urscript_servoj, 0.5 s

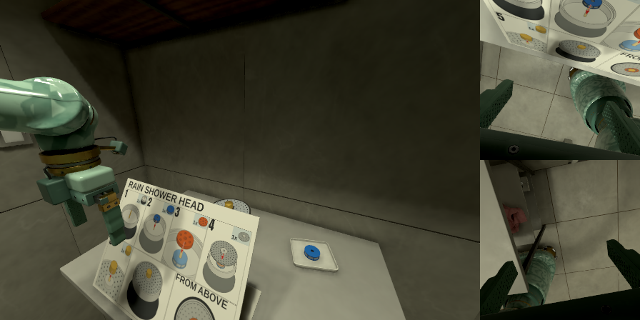R joints 136 50 -102 68 -130 141 144, 562 -402 286, 1 1 -100, 0 -100 -1, 110. L joints 32 138 -7 124 164 -93 46, 340 386 257, 1 0 -100, 0 -100 0, 110. Torso joints 219. Base. Head 23 18. Camera 205 37 476, 87 37 -31, 39 -92 0
servoj([2.3677, 0.8660, -1.7761, 1.1817, -2.2681, 2.4563, 2.5137]) # right
rq_move(0) # right
servoj([0.5584, 2.4059, -0.1246, 2.1663, 2.8679, -1.6295, 0.7981]) # left
rq_move(0) # left
set_torso([0.219])
set_base([0.000, 0.000, 0.0000])
set_head([0.4024, 0.3189])

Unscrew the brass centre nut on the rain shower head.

servoj([2.2813, 0.8047, -1.7821, 1.0723, -2.2534, 2.4176, 2.4876]) # right
servoj([0.4123, 2.4079, -0.0865, 2.1202, 2.8452, -1.5850, 0.7771]) # left
set_torso([0.268])
